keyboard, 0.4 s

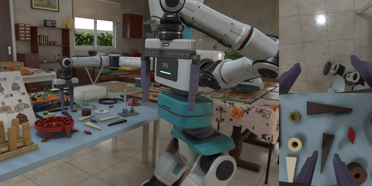R -407 376 1402, 0 100 0, 79 -1 61, 39. L 80 155 665, 0 100 0, -83 0 56, 128. Base. Camera 427, 1 20 98, 100 -3 0

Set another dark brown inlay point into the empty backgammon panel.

R> f7 e2
